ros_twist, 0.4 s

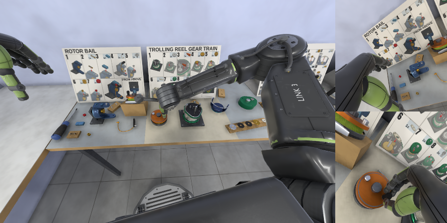R 456 -80 59, -3 3 -100, 97 -24 -4, 8, tips 15 33 124, 24 57 126, 6 57 126, -10 41 61, -22 40 55. L 417 262 328, 0 0 -100, -100 0 0, 96, tips 15 12 123, 21 -106 124, 4 -106 125, -13 -107 122, -28 -104 102. Base. Camera 98 -16 495, 64 -15 -75, -22 -98 0

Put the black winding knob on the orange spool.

right_twist: {linear: {x: 0.000, y: 0.001, z: 0.002}, angular: {x: 0.00, y: 0.00, z: 0.00}}
right_gripper: {position: 0.013}
right_thumb: {thumb_x: -0.002, thumb_y: -0.023, thumb_z: 0.004}
right_index: {index_x: 0.000, index_y: 0.017, index_z: 0.002}
right_middle: {middle_x: 0.000, middle_y: 0.015, middle_z: 0.003}
right_ring: {ring_x: 0.000, ring_y: 0.000, ring_z: 0.000}
right_little: {little_x: 0.000, little_y: 0.000, little_z: 0.000}
left_twist: {linear: {x: 0.000, y: 0.000, z: 0.000}, angular: {x: 0.00, y: 0.00, z: 0.00}}
left_gripper: {position: 0.096}
left_thumb: {thumb_x: 0.000, thumb_y: 0.000, thumb_z: 0.000}
left_index: {index_x: 0.000, index_y: 0.000, index_z: 0.000}
left_middle: {middle_x: 0.000, middle_y: 0.000, middle_z: 0.000}
left_ring: {ring_x: 0.000, ring_y: 0.000, ring_z: 0.000}
left_little: {little_x: 0.000, little_y: 0.000, little_z: 0.000}
cmd_vel: {linear: {x: 0.000, y: 0.000}, angular: {z: 0.000}}
